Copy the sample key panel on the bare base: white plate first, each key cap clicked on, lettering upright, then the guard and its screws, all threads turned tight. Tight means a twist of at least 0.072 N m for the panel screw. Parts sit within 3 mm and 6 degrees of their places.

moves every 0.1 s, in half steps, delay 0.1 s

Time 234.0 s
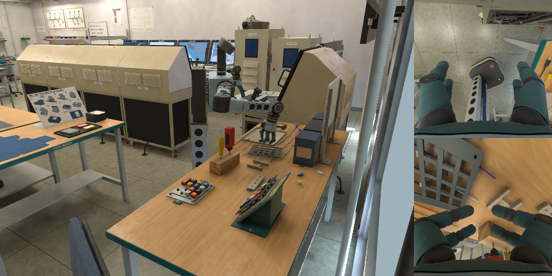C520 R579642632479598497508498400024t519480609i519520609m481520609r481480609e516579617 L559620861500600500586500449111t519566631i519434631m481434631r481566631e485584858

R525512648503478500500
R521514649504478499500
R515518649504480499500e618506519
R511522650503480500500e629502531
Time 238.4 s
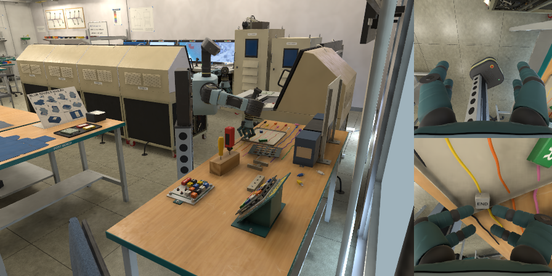C520 R559665708482598489551500414022t519481609i519519609m481519609r481481609e561593640 L533620843500600500586500450111t519566631i519434631m481434631r481566631e458584839

Rt500505500i500495500m500495500r500505500
Rt500500501i500500501m500495500r500505500
Rt500499500i500501500m500495500r500505500
Rm500495500r500505500
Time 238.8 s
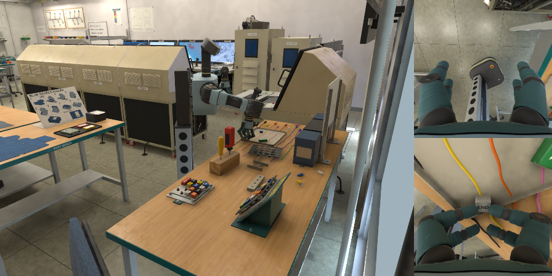C520 R559666708482598489551500414014t519485609i519515610m481513609r481488609e561593640 L532620843500600500586500450111t519566631i519434631m481434631r481566631e458584839

R497502497m500495500r500505500
Rm500495500r500505500
Ri500499500m500499500r500501500
Rt500503499i500495498m500498498r500503498
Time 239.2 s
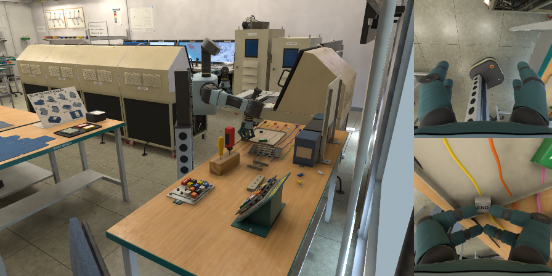C520 R559666708482598489551500414015t519485609i519516609m481507609r481493609e561594640 L532620843500600500586500450111t519566631i519434631m481434631r481566631e458584839

Rm500498497r500502497
R499498499m500497498r500503498
R499482496t500503499i500496498m500497498r500503498
R500466492500502500500t500503499i500496498m500496498
R501456472501504499500i500495497m500496497r500504497
